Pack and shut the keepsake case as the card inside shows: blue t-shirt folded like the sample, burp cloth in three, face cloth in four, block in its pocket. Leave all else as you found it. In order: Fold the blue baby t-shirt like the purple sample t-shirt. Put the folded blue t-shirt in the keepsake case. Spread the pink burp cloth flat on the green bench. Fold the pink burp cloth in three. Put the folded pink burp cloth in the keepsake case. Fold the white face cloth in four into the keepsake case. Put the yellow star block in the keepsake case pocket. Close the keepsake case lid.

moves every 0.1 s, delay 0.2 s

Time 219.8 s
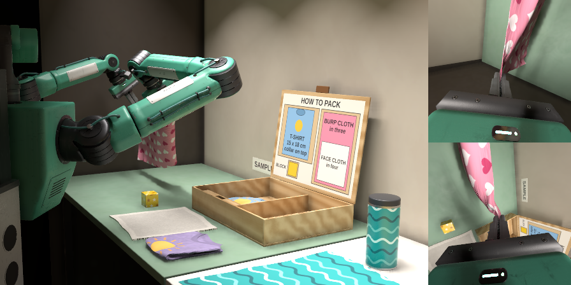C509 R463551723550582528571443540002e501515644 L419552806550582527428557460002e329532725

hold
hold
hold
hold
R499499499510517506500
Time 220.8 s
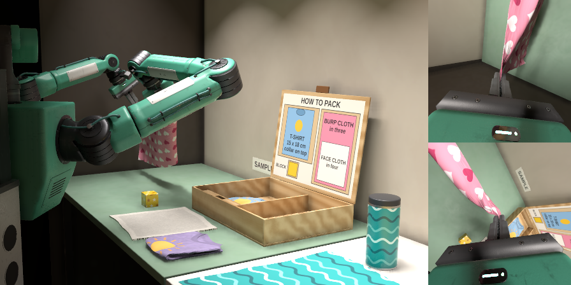C509 R463552724550582528586449495002e501516644 L419552806550582527428557460002e329532725

R499499499524539513500e499499501
R499499499524539513500
R498498499524539513500
R498499499523539513500 L498499498
R499499499523539513500e499500502
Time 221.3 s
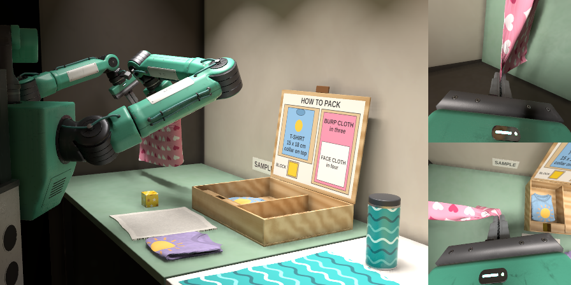C509 R463551724550582528561489421002e502516644 L419552806550582527428557460002e329532725

R499499499524539513500
R499498499524539513500
R499498499522536512500
R499499499514523507500e499499502
hold
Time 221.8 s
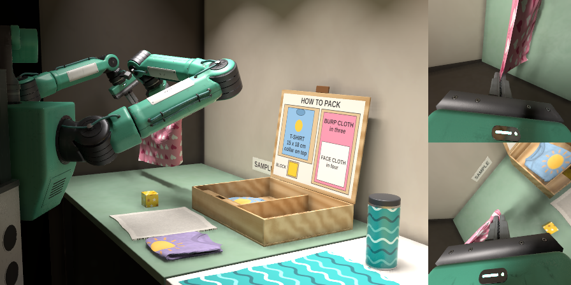C509 R463551724550582527490537408002e502517645 L419552806550582527428557460002e329532725

hold
R498499498500500500500
hold
R499499499
hold
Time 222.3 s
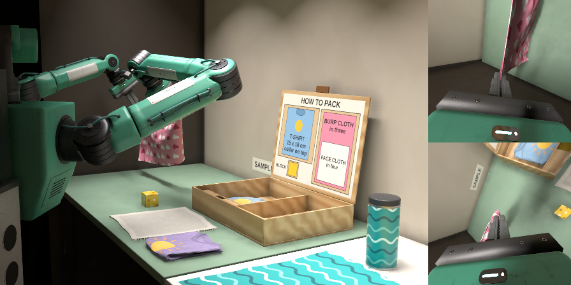C509 R463551724550582527469547417002e502517645 L419552806550582527428557460002e329532725

hold
hold
hold
hold
hold
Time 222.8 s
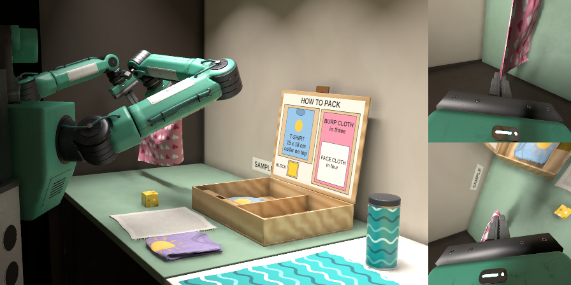C509 R463551724550582527469547417002e502517645 L419552806550582527428557460002e329532725

hold
hold
hold
hold
hold
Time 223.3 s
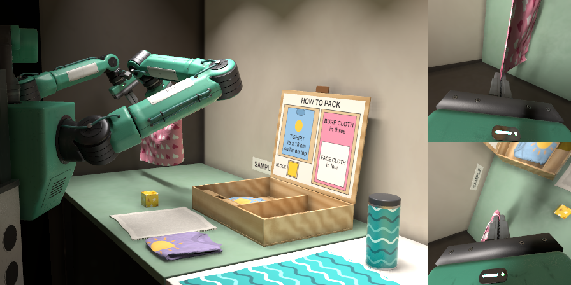C509 R463551724550582527469547417002e502517645 L419552806550582527428557460002e329532725

hold
hold
R499499499489482494500
R499499499478464488500
R499499499474458485500e499498501
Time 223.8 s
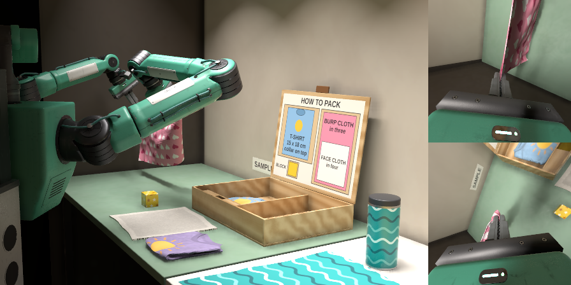C509 R463551724550582527473545415002e502517645 L419552806550582527428557460002e329532725

R499498499474457485500
R498498499474456485500
R499499499474457486500e499498500
R499499499473457485500
R498498499474456485500
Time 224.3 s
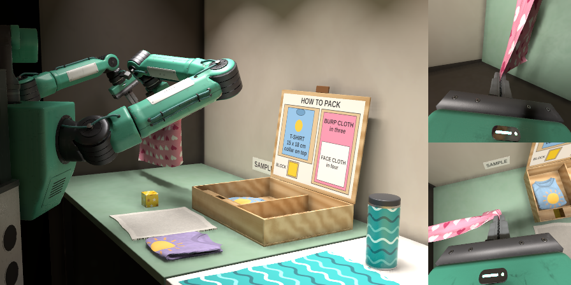C509 R463551724550582528553496415002e502517645 L419552806550582528428557460002e329532725

R498499499474456486500
R499499499473457486500e499498500
R499498499473457485500
R498498499476460486500
R499499499485475492500
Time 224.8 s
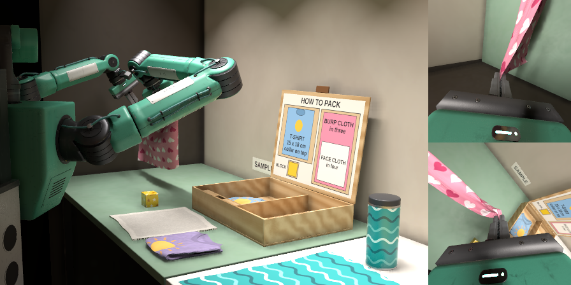C509 R463551724550582527586450493002e501516644 L419553806550582527428557460002e329532725

R500499499495491497500
R499499499
R498499499500500500500
hold
hold
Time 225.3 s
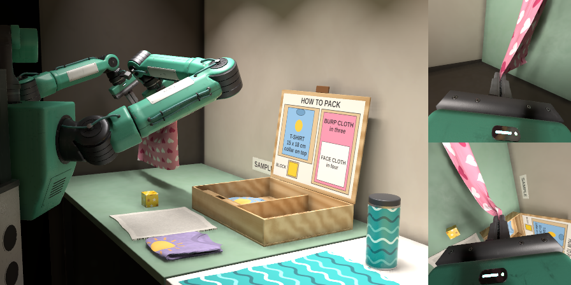C509 R463551724550582528577443528002e502516644 L419552806550582527428557460002e329532725

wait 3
R503508497499498499500 L502508497
R507517496498496498500 L506517496
R507521496497495498500e506510495 L506522497
R505520496497496499500e504508497 L503520497
R501518497497496499500e504508499 L499519497
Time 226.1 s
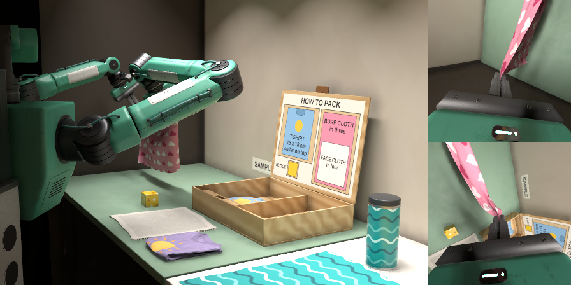C509 R465555723550582528576443532002e503518643 L421556805550582527428557460002e329534726

R499518498498496499500e502507502 L498518497
R496518498499497499500 L495518498
R493518498 L493518498500501500500
R489518498 L489518498e486508506
R486517498 L486518497
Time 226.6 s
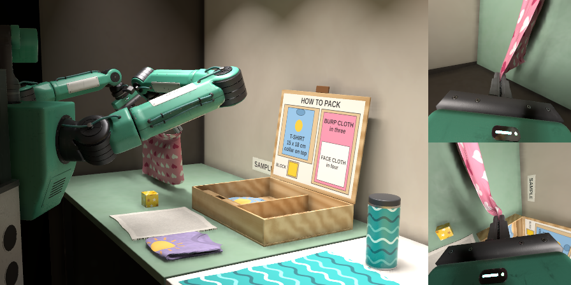C509 R466566722550582528572443539002e505522642 L422568805550582528428557460002e324540729

R483518497499500501500 L482518496500500501500
R481519495 L480519494499500501500
R480519493499500502500 L479519493499500502500
R479519491499500502500 L478519491499500502500
R480519490499500502500e493498514 L480519489499500502500
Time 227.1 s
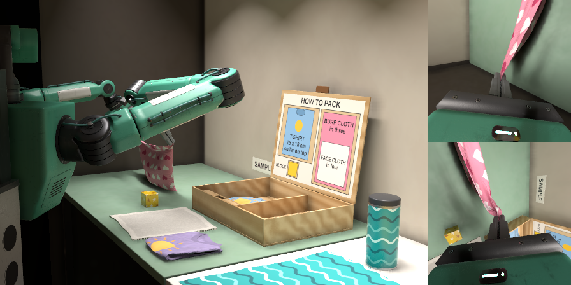C509 R459576721549583527572444540002e503523648 L415577804549583527428556460002e312544733

R481519490499500502500 L481519489
R482518490 L482518490499501501500
R483518489499500501500 L483517490499501501500e483505502
R483517490499500502500 L483517490499500502500
R483517490499500502500 L482517489
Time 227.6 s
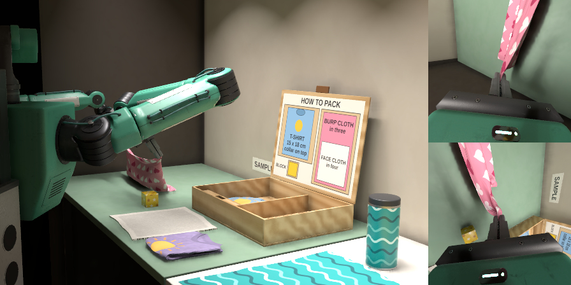C509 R448588716547585526574447541002e500523656 L404589799547585526426553459002e298549736

R482517489 L482518489499500501500
R481518489499500501500 L481518490499500501500
R481518489499500502500 L481517489499500501500
R481518489 L481518488499500502500
R481517489499500501500e487502521 L481517488499501502500
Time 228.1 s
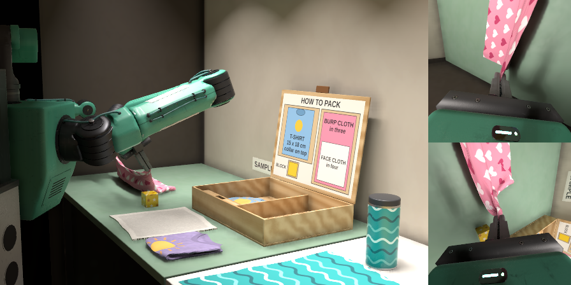C509 R439599711545586524575449541002e496525665 L394600794545586525425551459002e287551736

R481516489499500502500e485502520 L481517489
R481516489 L481516489499500501500
R481516489499500501500 L482515489499500502500e484503497
R482515489499500501500 L482515489e486503498
R483514489499499502500 L482514490499500501500e487505498
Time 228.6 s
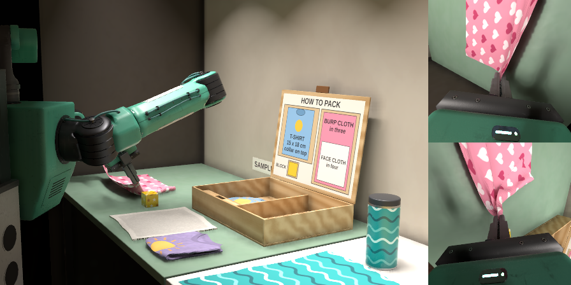C509 R429609706542588523577452542002e490526676 L384610788542588523423548458002e277555735

R483512490 L483512490499500501500
R485511491499500501500 L484511491499500502500
R486508492499500501500 L486508492
R487507492 L487506492
R488505493500500501500 L489505492499500501500
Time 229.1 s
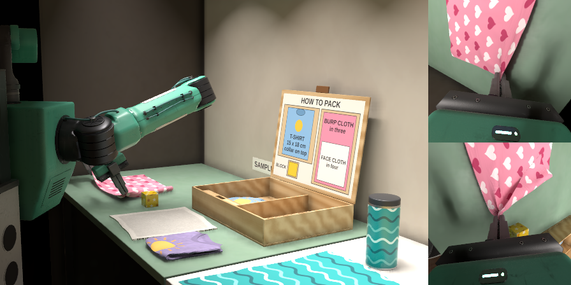C509 R420616701540589522578454543002e482530686 L375617783540589522422546457002e268557734

R489505493 L489504493
R490503493500500501500 L490503493
R491502494 L491502494
hold
hold
